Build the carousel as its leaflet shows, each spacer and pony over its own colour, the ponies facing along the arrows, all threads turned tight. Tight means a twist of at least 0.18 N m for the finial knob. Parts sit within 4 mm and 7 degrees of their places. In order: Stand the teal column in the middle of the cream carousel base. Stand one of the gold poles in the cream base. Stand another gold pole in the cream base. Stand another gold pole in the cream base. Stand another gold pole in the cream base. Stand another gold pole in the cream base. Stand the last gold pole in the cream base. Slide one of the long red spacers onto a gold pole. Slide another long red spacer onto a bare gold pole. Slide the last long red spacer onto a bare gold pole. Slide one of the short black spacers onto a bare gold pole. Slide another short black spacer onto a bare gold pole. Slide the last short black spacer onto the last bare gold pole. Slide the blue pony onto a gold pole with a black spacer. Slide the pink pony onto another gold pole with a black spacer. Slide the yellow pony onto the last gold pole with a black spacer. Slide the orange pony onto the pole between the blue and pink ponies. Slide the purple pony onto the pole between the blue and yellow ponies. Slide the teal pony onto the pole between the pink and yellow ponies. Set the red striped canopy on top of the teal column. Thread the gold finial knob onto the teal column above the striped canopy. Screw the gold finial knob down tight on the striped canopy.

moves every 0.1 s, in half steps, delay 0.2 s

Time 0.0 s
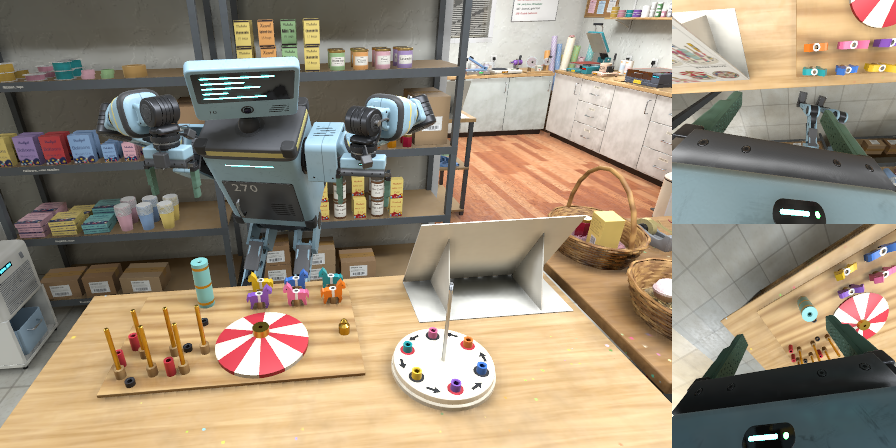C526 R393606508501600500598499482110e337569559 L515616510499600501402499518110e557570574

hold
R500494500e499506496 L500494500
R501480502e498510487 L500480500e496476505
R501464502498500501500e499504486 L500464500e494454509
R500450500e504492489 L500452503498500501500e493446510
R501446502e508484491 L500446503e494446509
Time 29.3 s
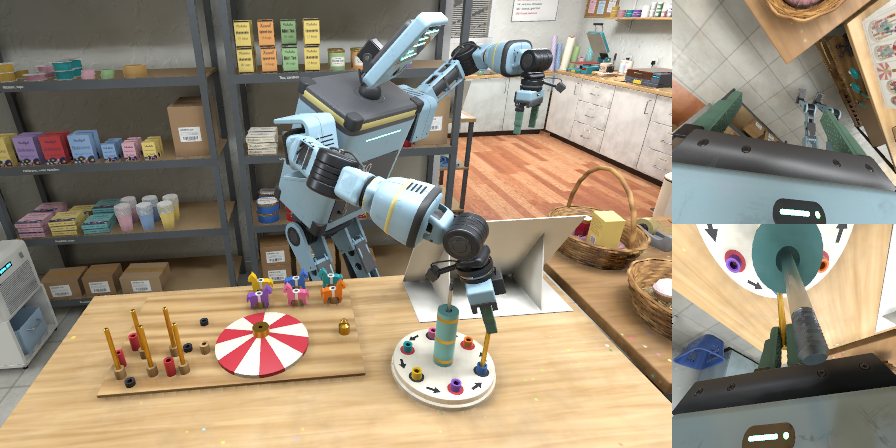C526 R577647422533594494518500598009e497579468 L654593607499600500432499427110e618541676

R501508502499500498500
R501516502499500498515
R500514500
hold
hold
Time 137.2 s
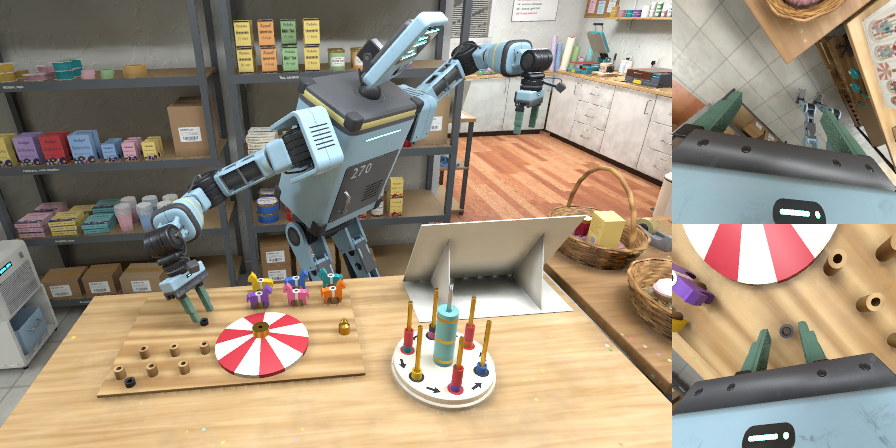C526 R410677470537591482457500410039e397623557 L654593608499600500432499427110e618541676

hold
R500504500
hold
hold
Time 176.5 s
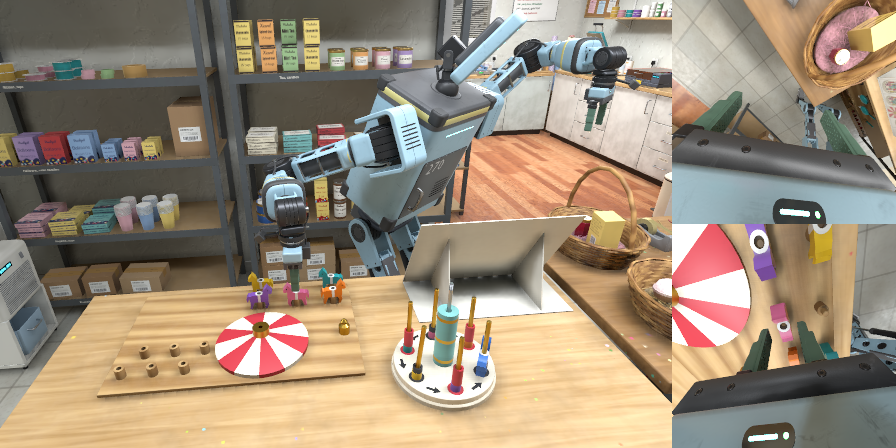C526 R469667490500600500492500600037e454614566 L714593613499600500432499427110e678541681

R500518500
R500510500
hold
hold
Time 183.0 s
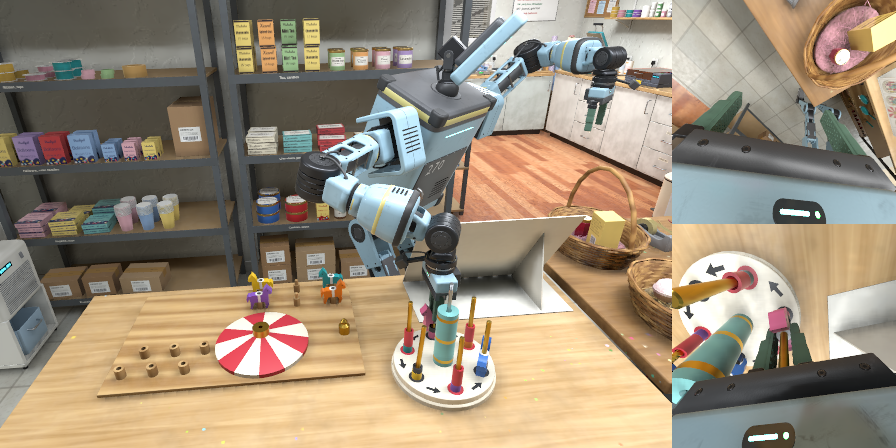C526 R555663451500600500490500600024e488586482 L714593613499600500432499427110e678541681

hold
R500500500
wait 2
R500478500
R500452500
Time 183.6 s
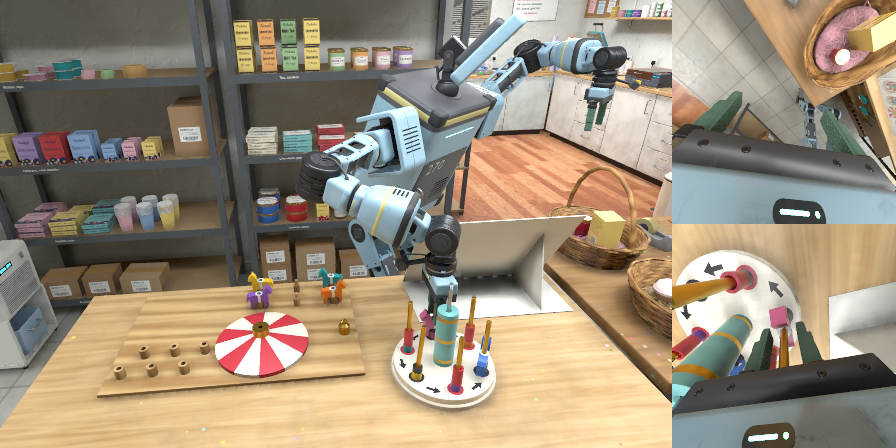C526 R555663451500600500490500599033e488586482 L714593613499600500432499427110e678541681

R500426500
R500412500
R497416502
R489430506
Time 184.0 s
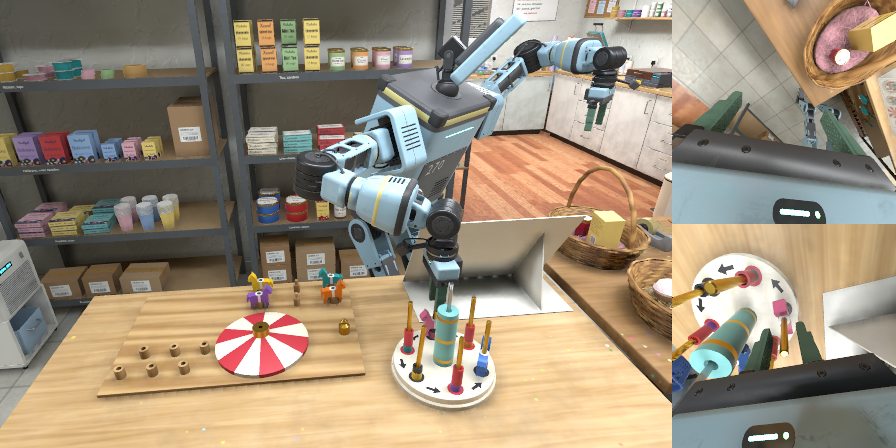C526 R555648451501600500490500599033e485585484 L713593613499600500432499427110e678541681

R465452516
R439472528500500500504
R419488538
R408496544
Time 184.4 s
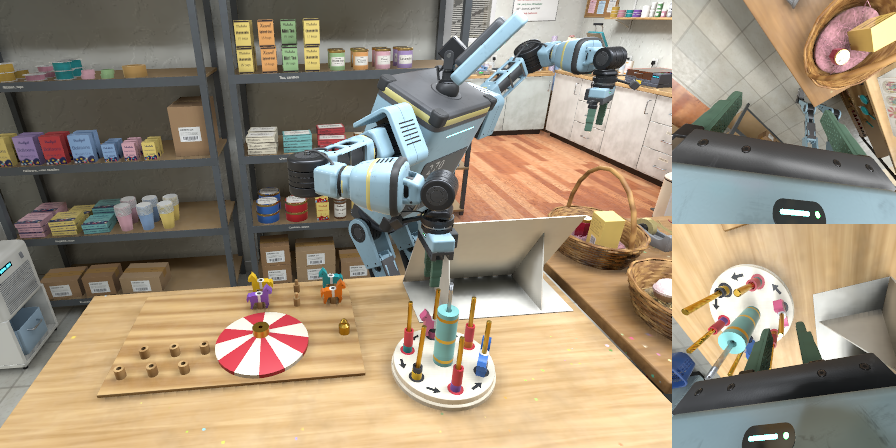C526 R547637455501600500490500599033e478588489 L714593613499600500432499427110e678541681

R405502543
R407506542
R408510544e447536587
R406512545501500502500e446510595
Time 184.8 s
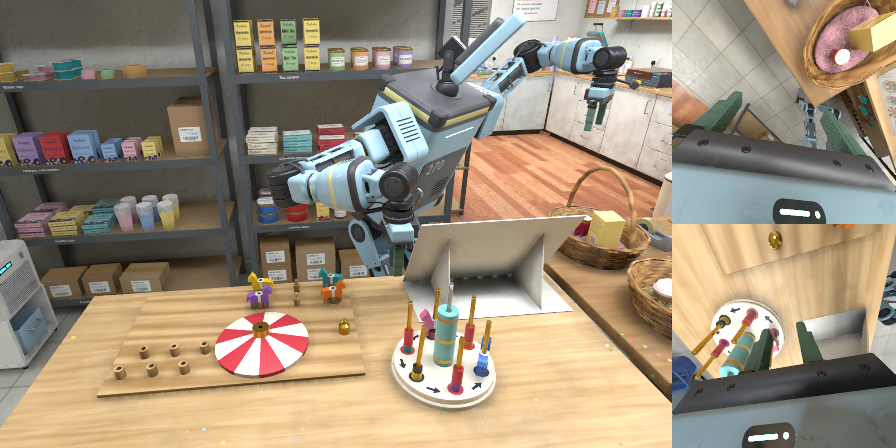C526 R527637464501600499490501599037e464601506 L714593613499600500432499427110e678541681

R406514545e453502597
R408514544e461508601
R407516542
R408516544
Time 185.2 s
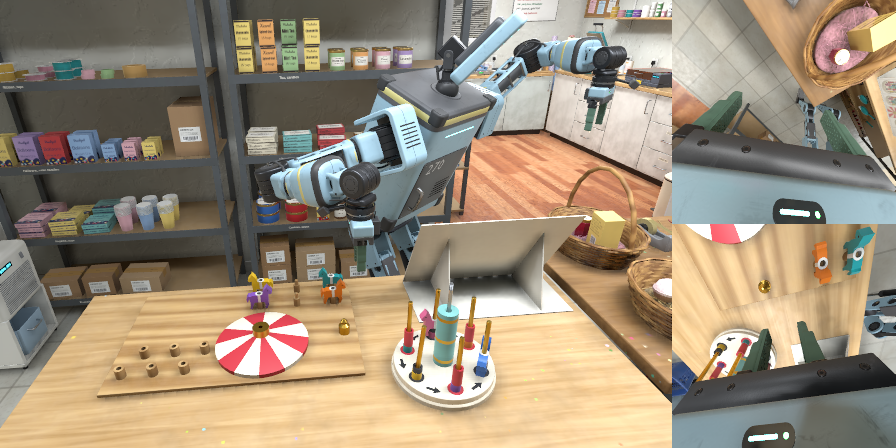C526 R506640474501600500490500599037e454604528 L713593613499600500432499427110e678541681

R408518544
R408518544
R408522544
R409522542
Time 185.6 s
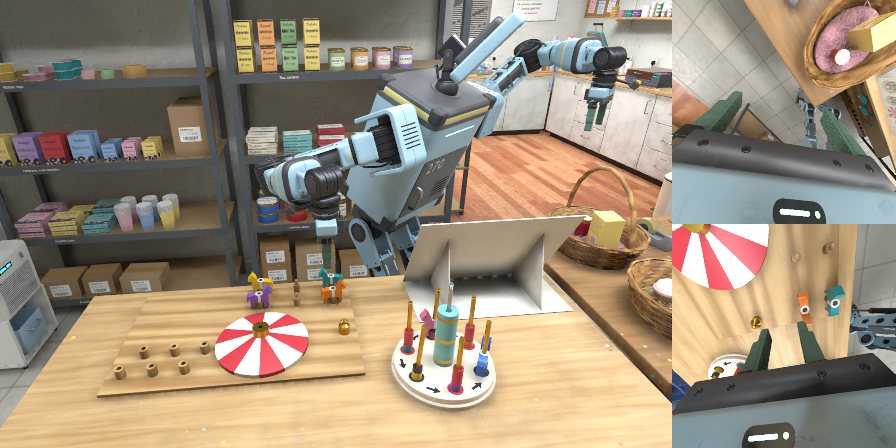C526 R486644483500600500490500599037e451608550 L714593613499600500432499427110e678540681

R409524542501498502500
R409526542
R410528540500500500500
R411532541
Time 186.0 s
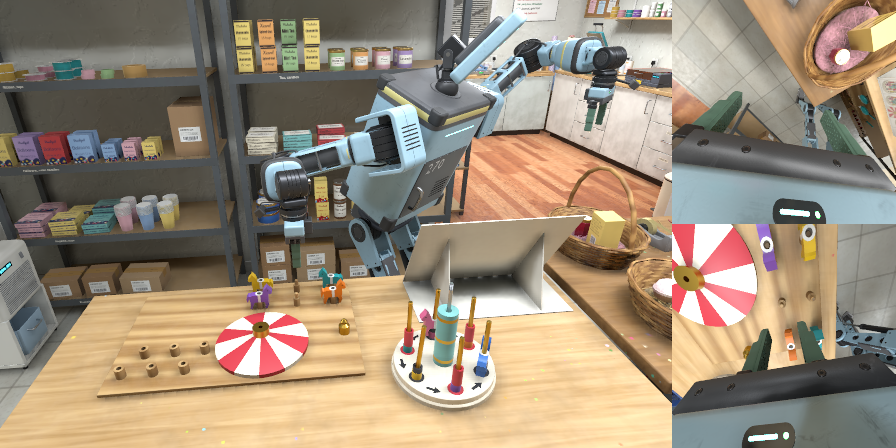C526 R466649493500600500489500599037e452609567 L714593613499600500432499427110e678540681

R415538541
R420542537e515516534
R444544525e514526519
R470546513
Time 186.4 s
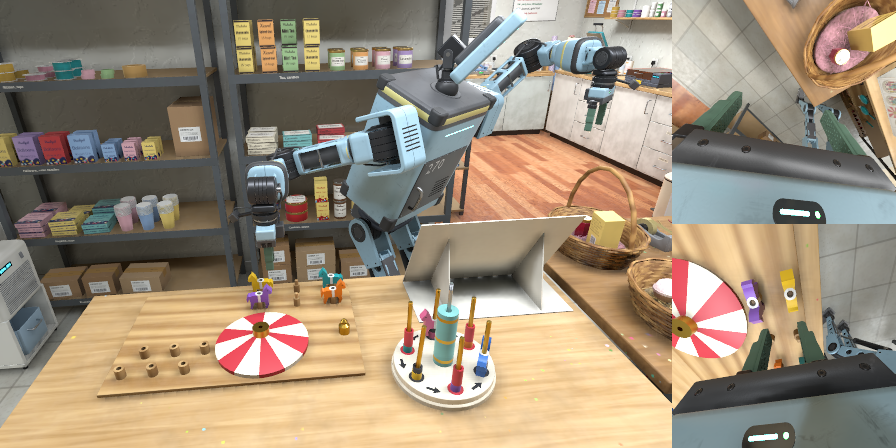C526 R446657502500600500489500599037e455610578 L714593613499600500432499427110e678541681

R489540506
R497532502
R500528500
R500528500
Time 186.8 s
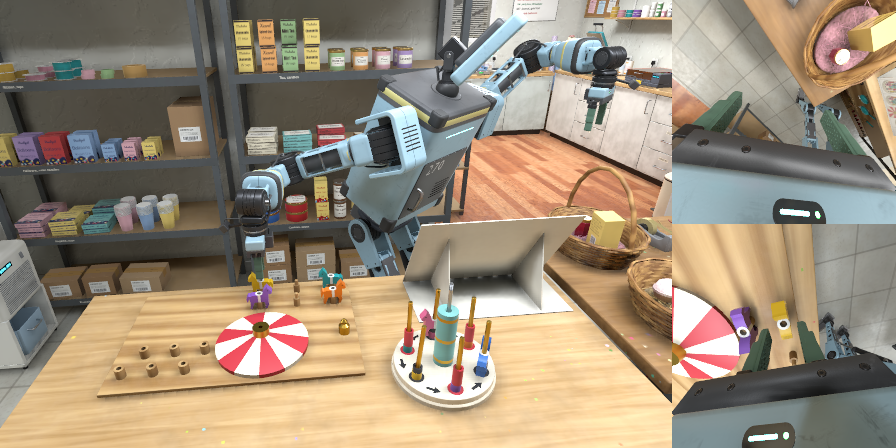C526 R442666504500600500489500599037e457614579 L713593613499600500432499427110e678541681

R500526500
R502520499
R502510499
hold
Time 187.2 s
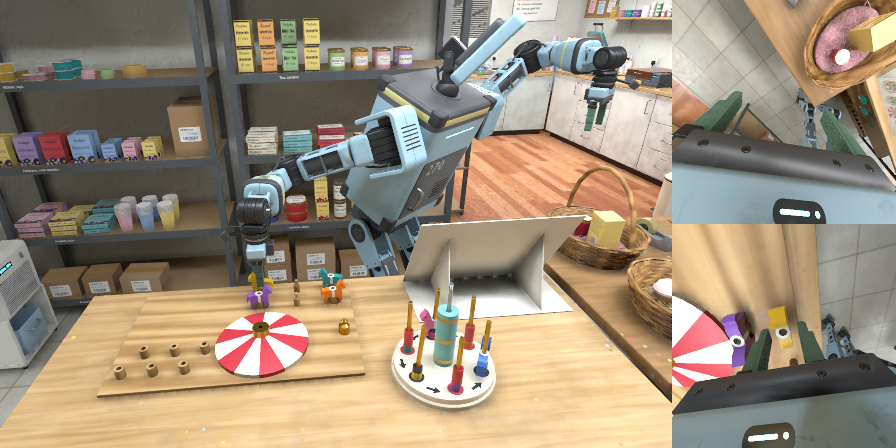C526 R442672503500600500489500599037e458616579 L714593613499600500432499427110e678541681

hold
R497500500500500500492
R497500500500502500463
hold
hold
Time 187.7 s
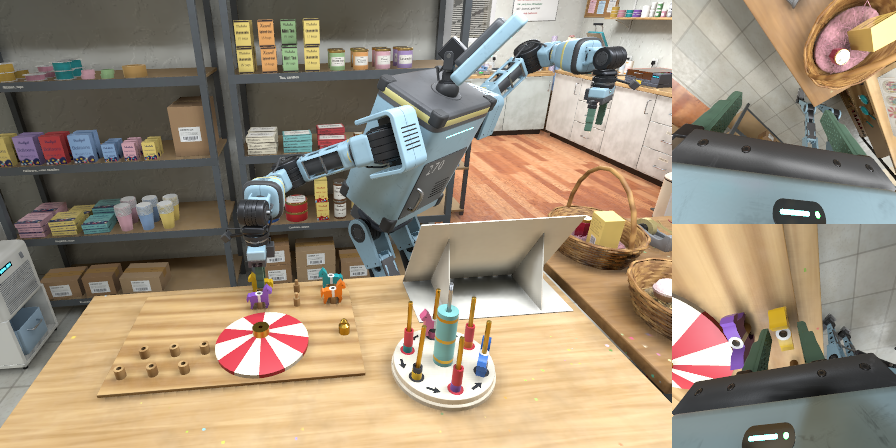C526 R442672503500600500489500599027e458617579 L714593613499600500432499427110e678541681

hold
R500498500
R500480500
R500456500
R502436499
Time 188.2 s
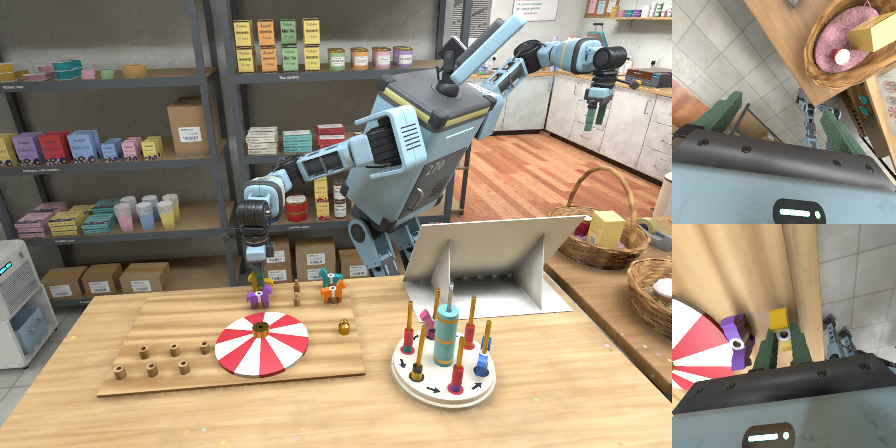C526 R442671503500600500490500600018e458616579 L714593613499600500432499427110e678541681

R506428495502496499500
R523434480502486499500
R543444463500474500500e485484466
R559454449500464500500
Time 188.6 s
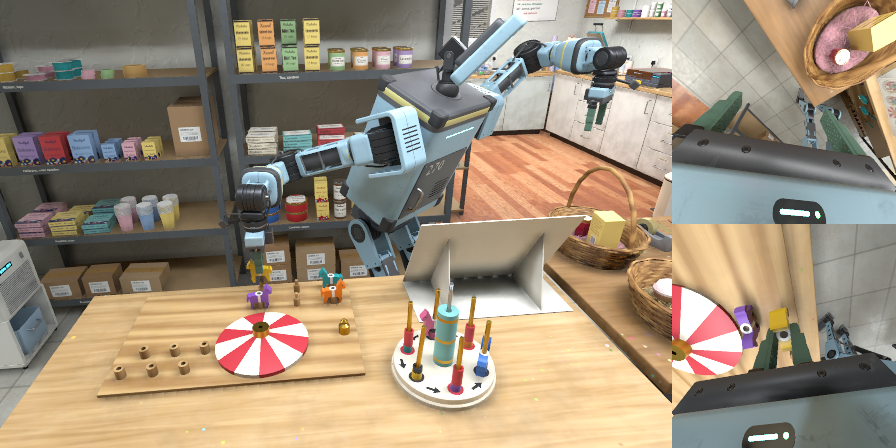C526 R443657502500600500487500599018e455609577 L714593613499600500432499427110e678541681

R567458443500460500500
R572464439502458499500
R573466438500456500500
R573470438500454500500
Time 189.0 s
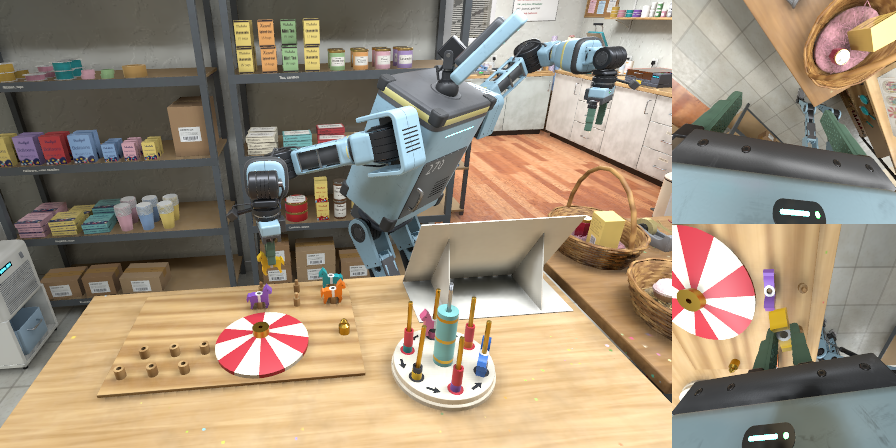C526 R457647491500600500461500592018e451606565 L714593613499600500432499427110e678541681

R575472437499456498500
R575472437499456498500
R575472437500454500500
R575476437500454500500
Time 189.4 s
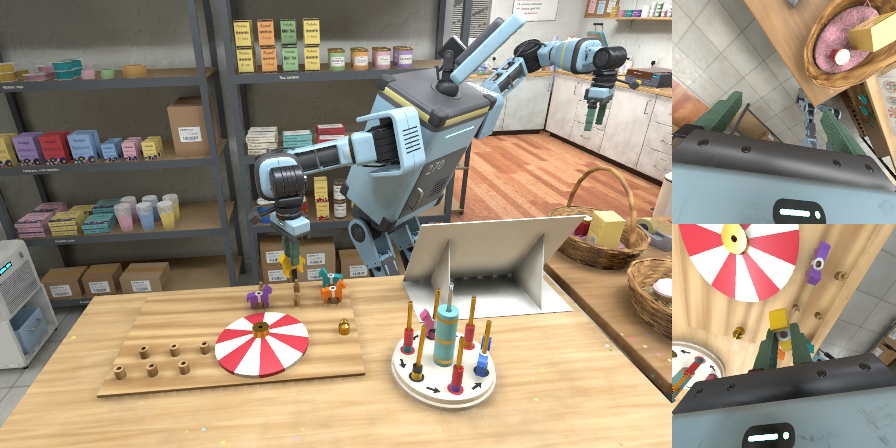C526 R473640477500600500432500573018e450602546 L714593613499600500432499427110e678541681

R577478435500454500500
R575478434499456498500
R575478434499456498500
R577480435500454500500
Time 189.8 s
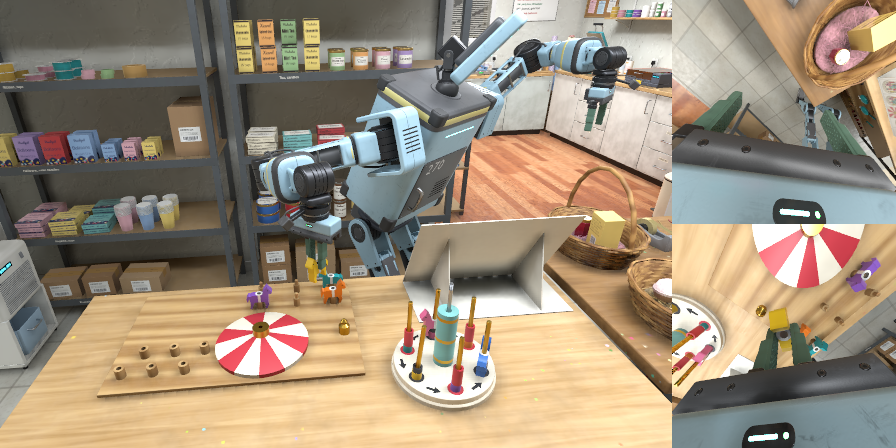C526 R490635463499600500411499545018e454598526 L713593613499600500432499427110e678541681

R577482435500454500500
R577484435500454500500
R577484435500454500500
R577486435499454498500
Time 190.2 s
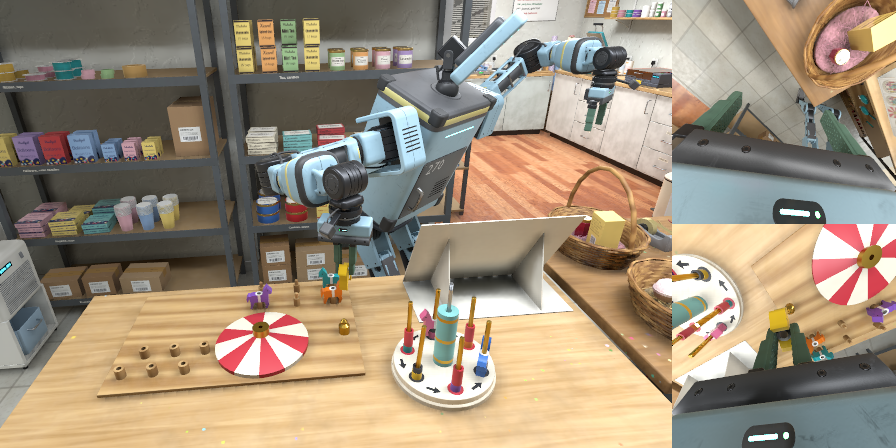C526 R507631449500600500401500512018e463593506 L714593613499600500432499427110e678541681

R578488434499454498500
R578490434500454500500
R578494434500454500500
R577502435499454498500
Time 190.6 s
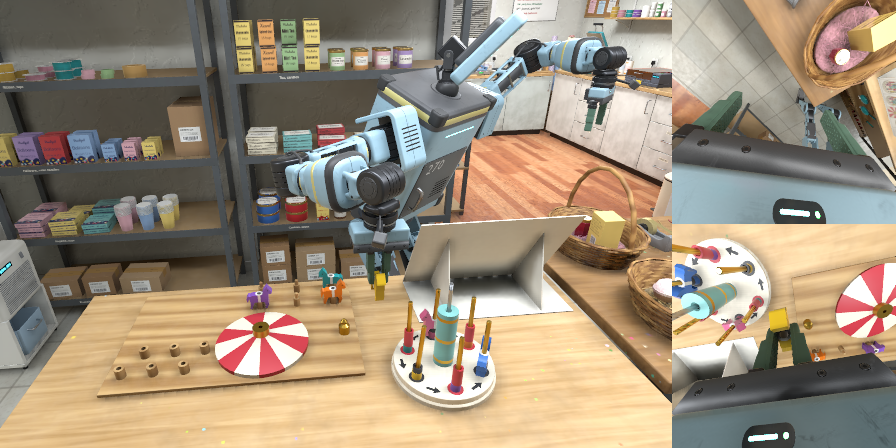C526 R524628434500600501403500476018e477586490 L713593613499600500432499427110e678541681

R569510441499458498500
R548526457497470500500
R526538475498482501500e530492483
R510542490e512494493
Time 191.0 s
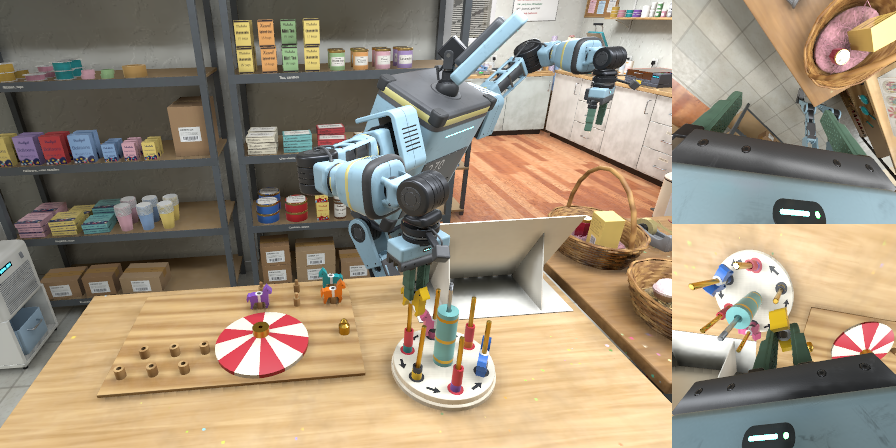C526 R540629421500600501416500446018e492581480 L714593613499600500432499427110e678541681

R503534498e500498500
R498522501
hold
hold
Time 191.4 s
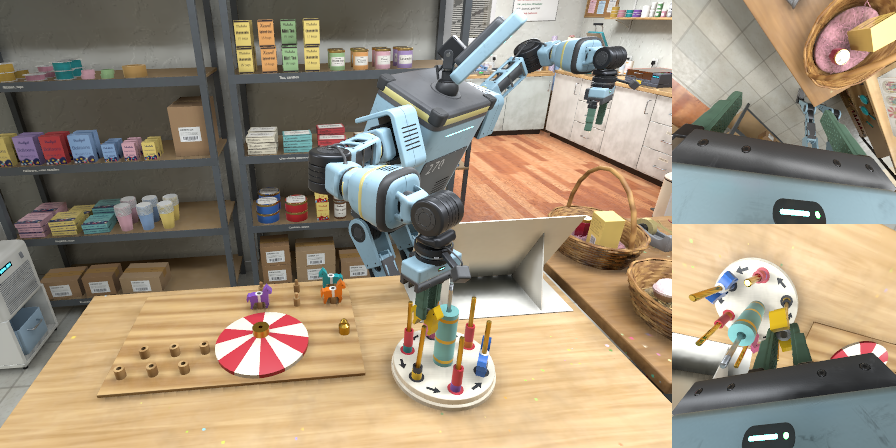C526 R542637419499600500419499442018e494581479 L713593613499600500432499427110e678541681

hold
hold
R498504501
R498508501500500497500
R497510500
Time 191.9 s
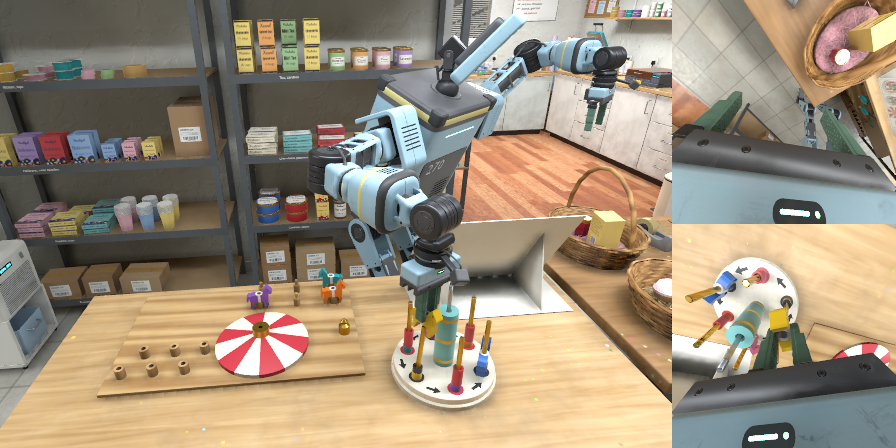C526 R542638419499600500418500442018e494581479 L714593613499600500432499427110e678541681

R499510498500500500500
R500512500
R501512502
R500510500
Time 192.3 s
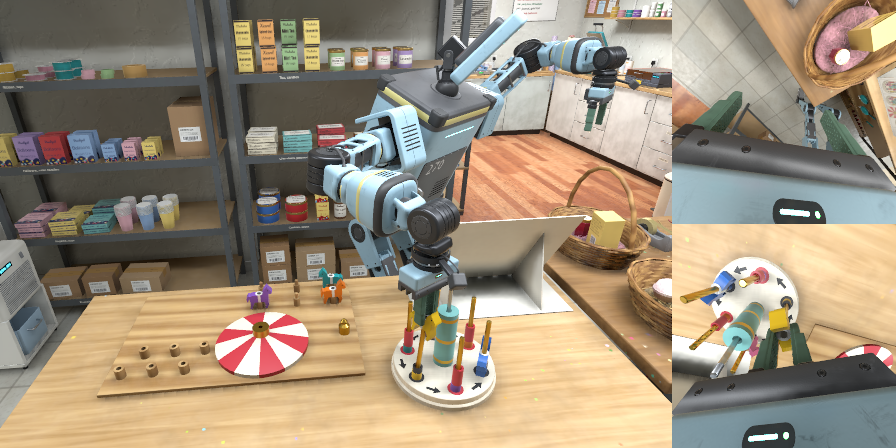C526 R542640419500600500418500442018e494582479 L714593613499600500432499427110e678541681

hold
R500502500
hold
hold
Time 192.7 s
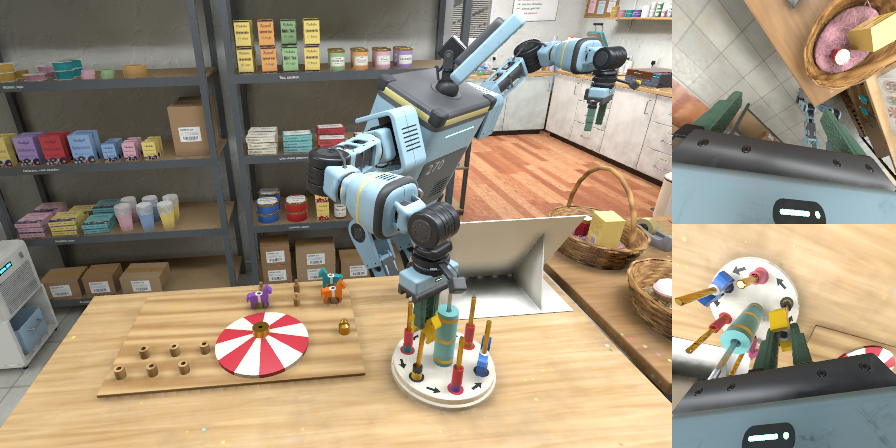C526 R542641419500600500418500442018e494582479 L714593613499600500432499427110e678541681

R494516499
R490536500
R492552499
R494560499e503500498
R497564500e511498494
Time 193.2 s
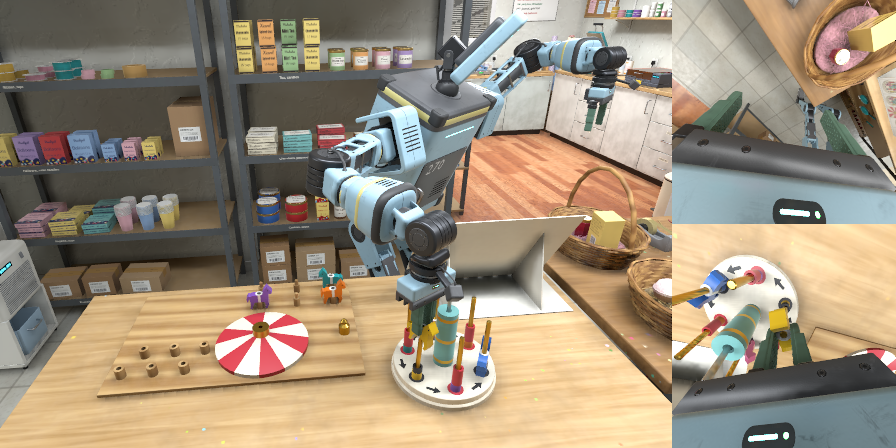C526 R541648419500600500418500442018e494583479 L713593613499600500432499427110e678541681

R500558500e512500493
R501548502e514502492
R500532500500500500515e511500494
R500518500
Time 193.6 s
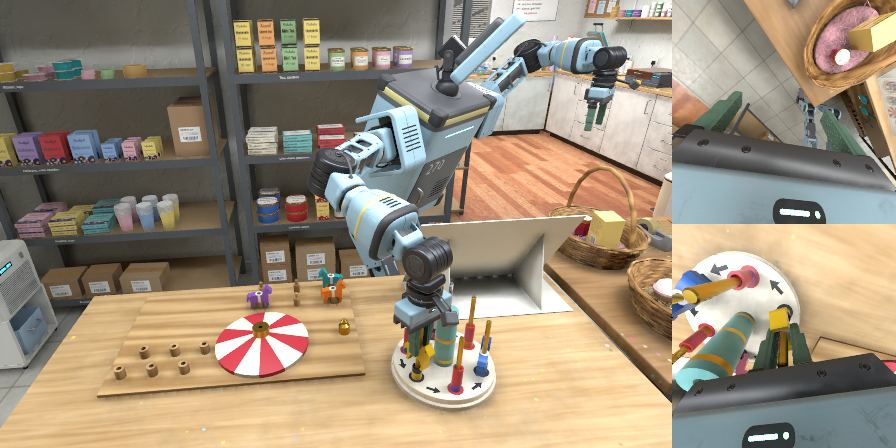C526 R540661419500600500418500442018e496583478 L714593613499600500432499427110e678541681

hold
hold
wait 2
R500478500
R500452500
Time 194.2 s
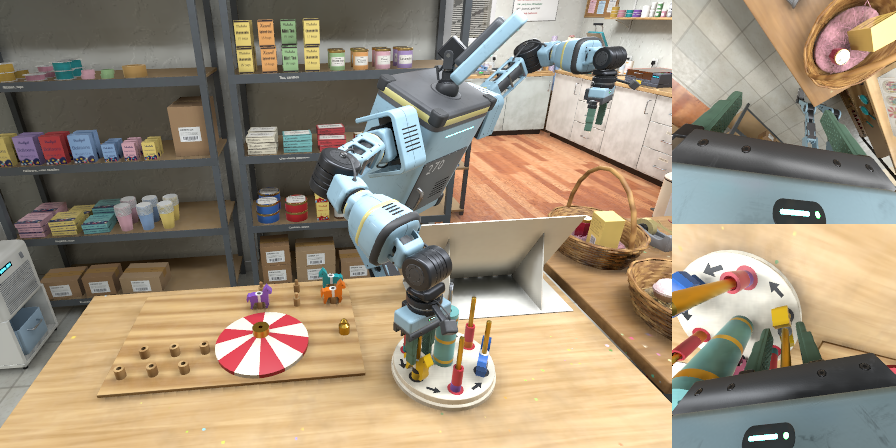C526 R540663419500600500418500442033e497583477 L714593613499600500432499427110e678541681

R500426500
R498412501
R498416501
R495430506500504500500
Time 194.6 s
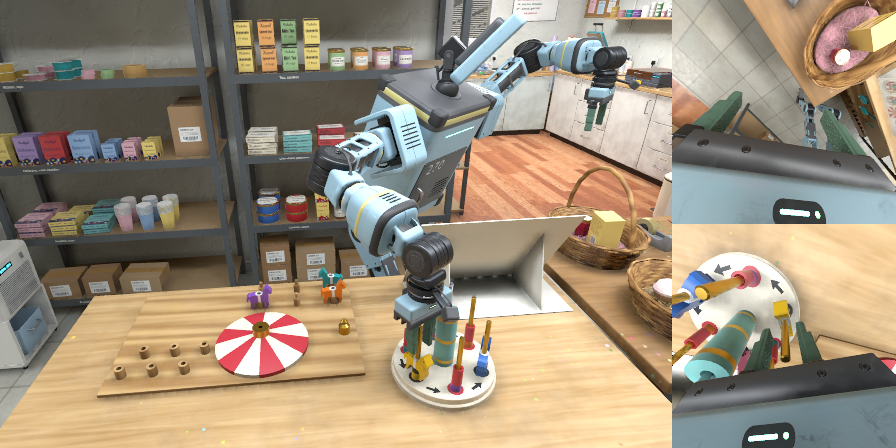C526 R540651419500600500418500442033e494580479 L714593613499600500432499427110e678541681

R484456525500522500500
R470480550500540500504
R454498569500556500500
R448506581500566500500
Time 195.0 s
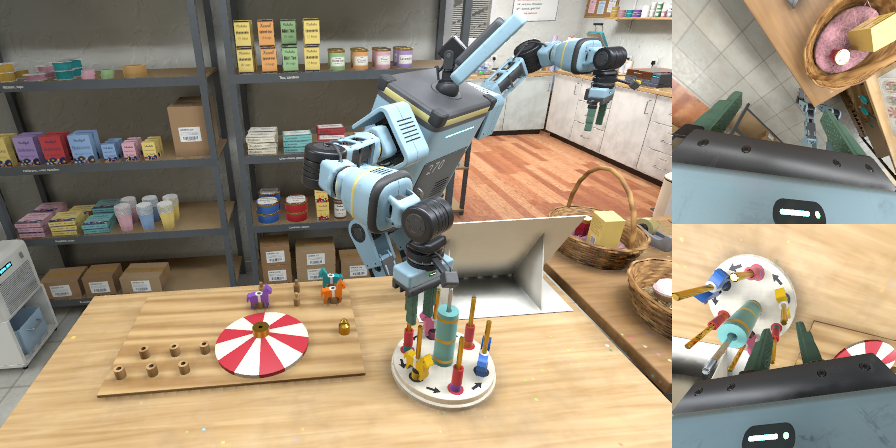C526 R538638423500600500412500452033e486582484 L714593613499600500432499427110e678541681

R446514585501570502500e431568561
R446520585501570502500e437566569
R446522585500570500500e443564575
R446524585500570500500e452558576
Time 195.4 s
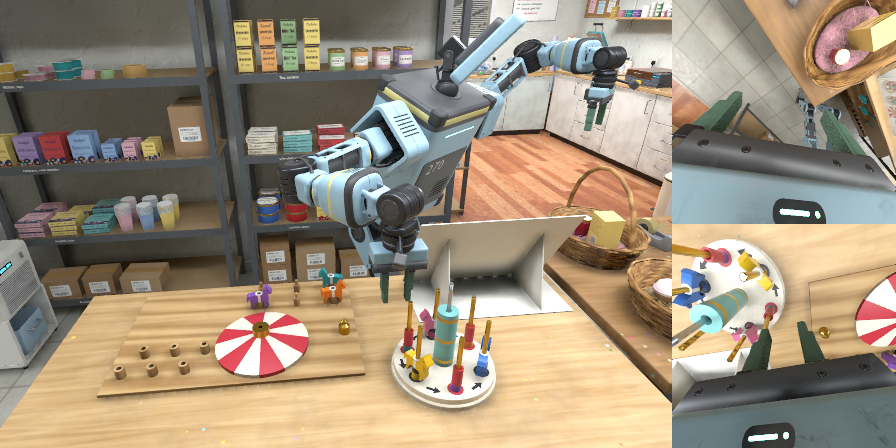C526 R526640440500600499400500499037e471596497 L713593613499600500432499427110e678541681

R444526586503570500500e454546582
R446528585503568500500e453522587
R445528583501568502500e453508595
R447530582500568500500e462518600
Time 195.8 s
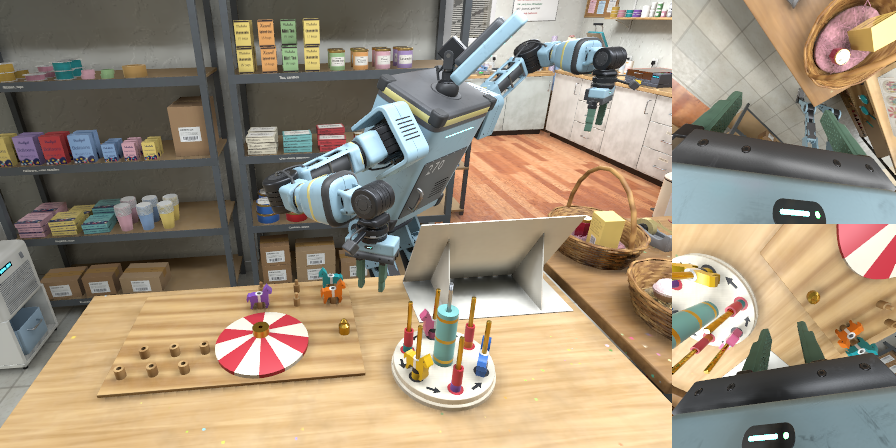C526 R514645459501600499413501550037e460606516 L713593613499600500432499427110e678541681

R448532581500566500500
R448536581502566499500
R450540580502564499500
R453542575501560502500
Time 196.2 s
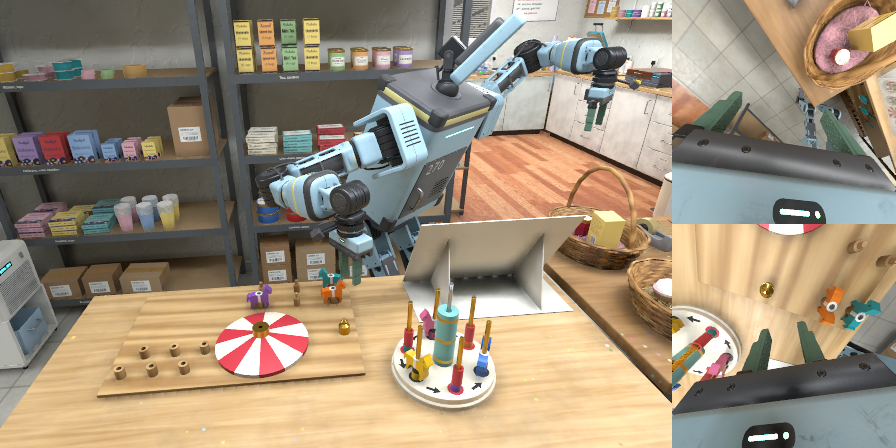C526 R503652477500600499449501586037e453612539 L714593613499600500432499427110e678541681

R466544555501544502500
R481544532500526500500
R490538513500512500500
R497532502
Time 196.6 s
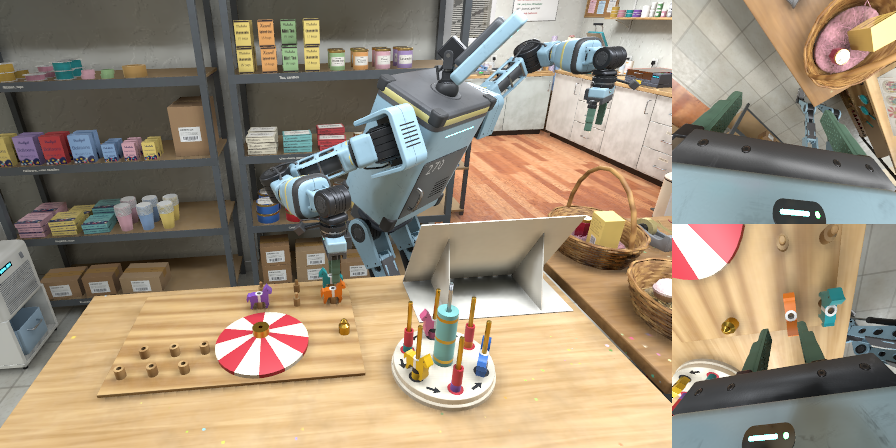C526 R494662491500600499486501599037e454617558 L713593613499600500432499427110e678541681

R500530500
R500528500
R500524500
R500520500
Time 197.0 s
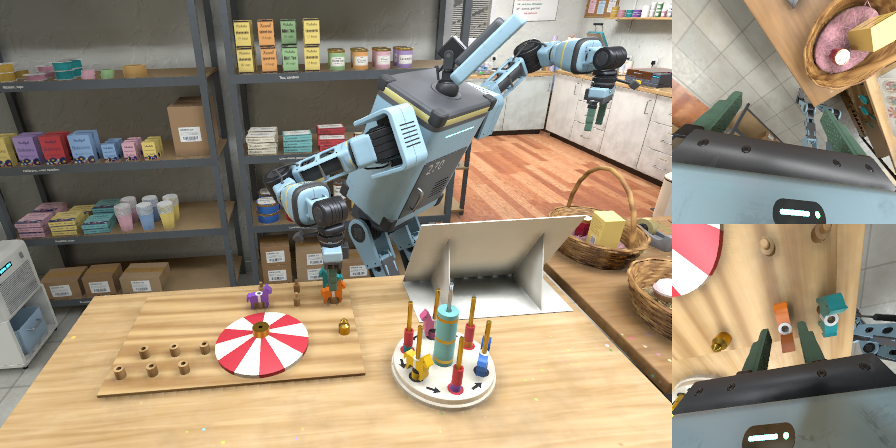C526 R493669492500600499489501599037e455619559 L714593613499600500432499427110e678541681

hold
hold
hold
R503500500502500499492
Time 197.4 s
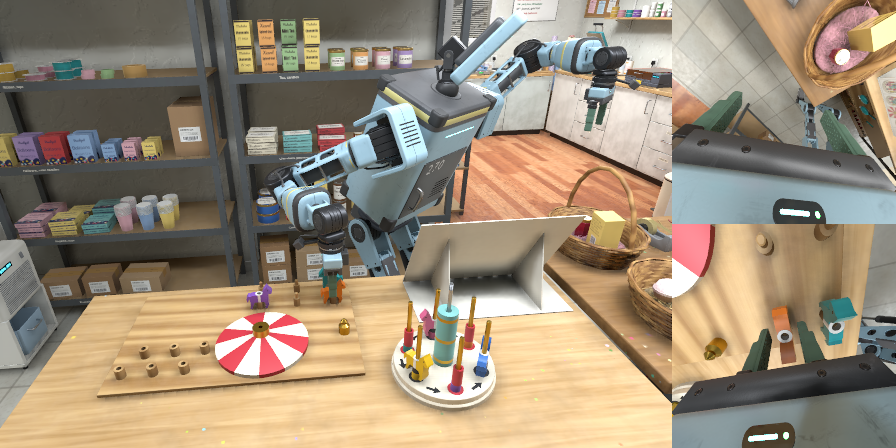C526 R493672492500600499489501599037e455620560 L714593613499600500432499427110e678541681

R504502502503500500463
hold
hold
hold
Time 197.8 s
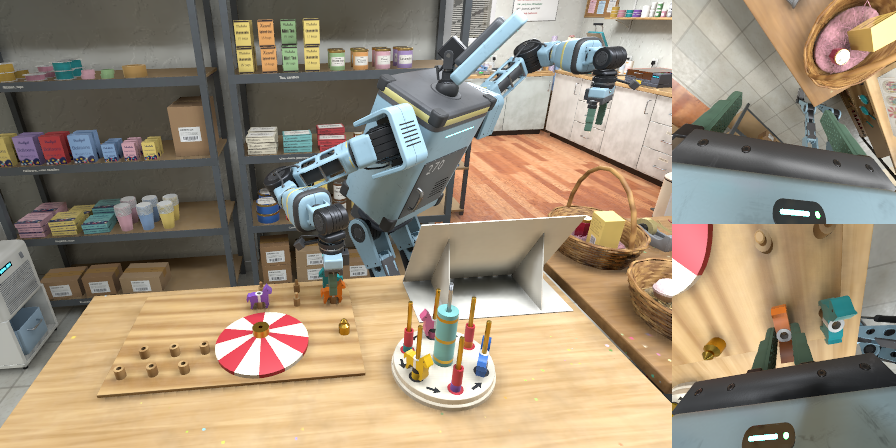C526 R494672492500600500489500599019e455620559 L714593613499600500432499427110e678541681

R500496500
R500476500
R502452499e491482494
R503430498500498500500
R508420494500492500500e484458472
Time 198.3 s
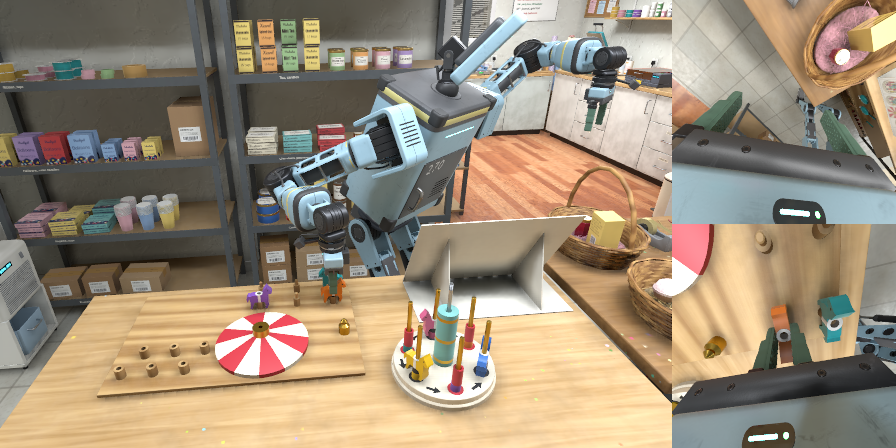C526 R494669492500600500489500599018e455618558 L713593613499600500432499427110e678541681

R532424479500476500500e480446443
R558432464500458500500e489454408
R573444453502446499500
R579452449502440499500
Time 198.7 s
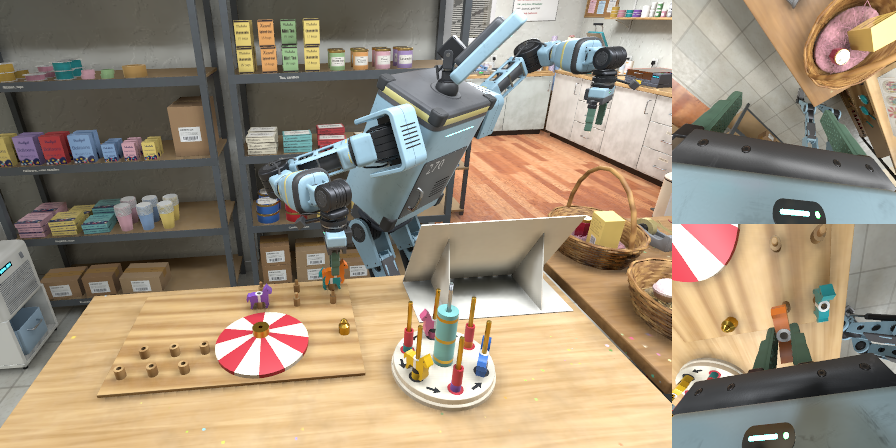C526 R499652489500600500476500597018e451609546 L713593613499600500432499427110e678541681

R583458448500438500500
R588462447500436500500
R587464446499436498500
R587468446499434498500
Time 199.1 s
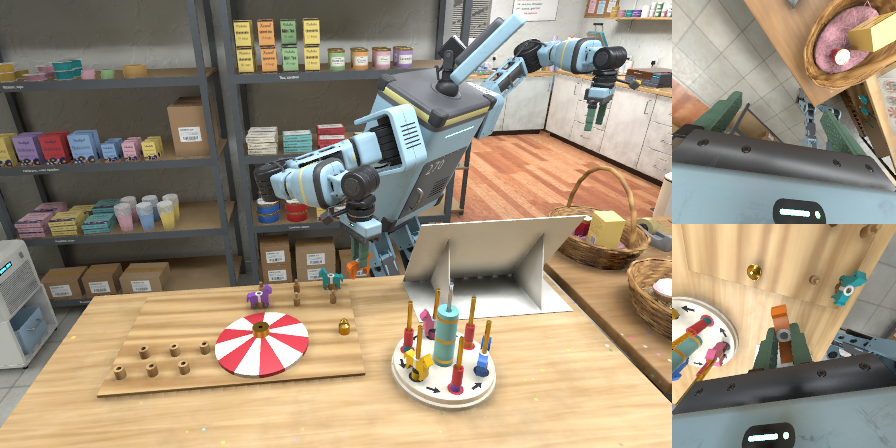C526 R516642478500600500435499576018e457602519 L713593613499600500432499427110e678541681

R588470444500434500500
R588474444500434500500
R590476443499434498500
R589478446500434497500
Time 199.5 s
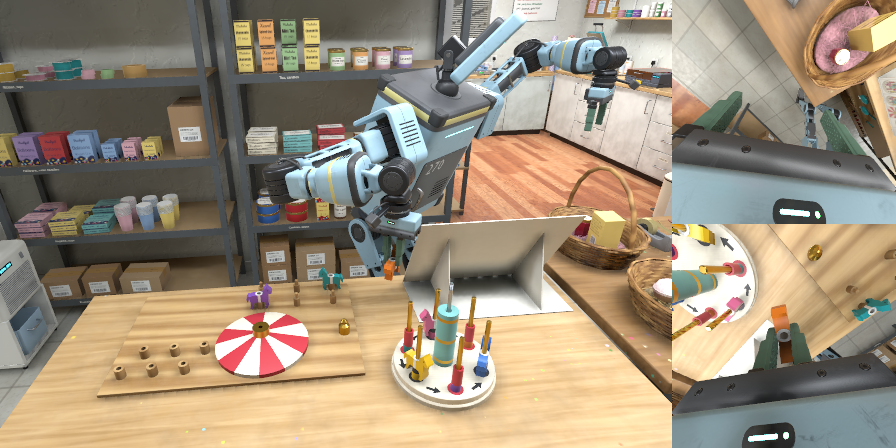C526 R536635466499600500406499535018e470592497 L713593613499600500432499427110e678541681

R591480445500432497500
R590484443499432498500
R590490443500432500500
R585498447500436500500e588470457
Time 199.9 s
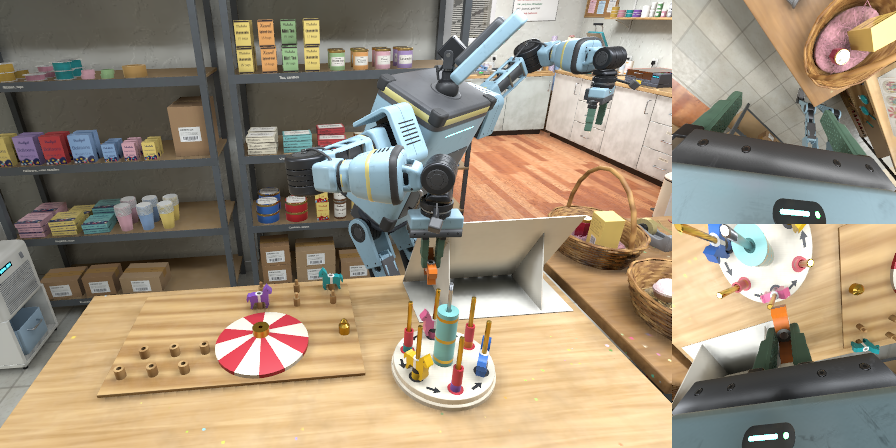C526 R556630454500600501401500484018e488581482 L713593613499600500432499427110e678541681

R565516459499452498500
R540532473499470498500
R518536487499484498500
R502538496
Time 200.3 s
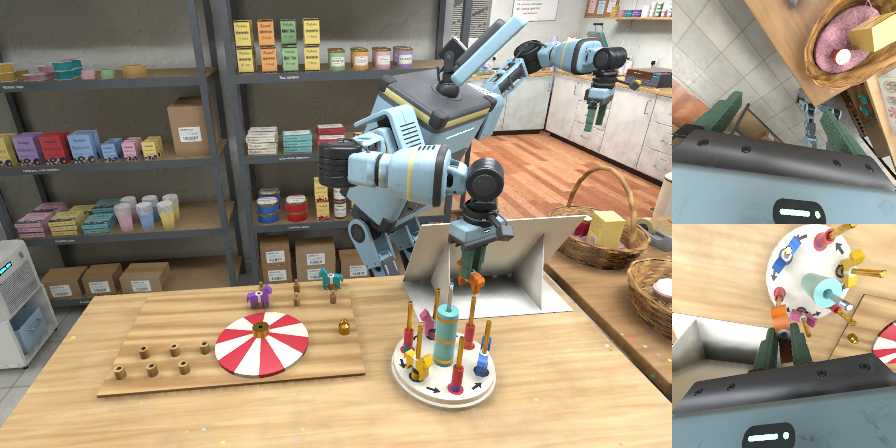C526 R573631444500600501416500445018e503576475 L714593613499600500432499427110e678542681

R497524500
hold
hold
hold
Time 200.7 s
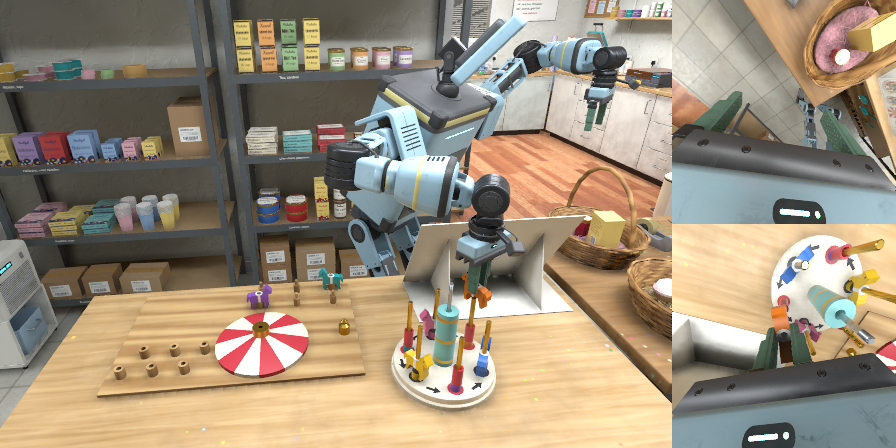C526 R574637442500600500419500442018e504577475 L714593613499600500432499427110e678541681

R500504503
R500508503
R500512500
R500512500
R500512500
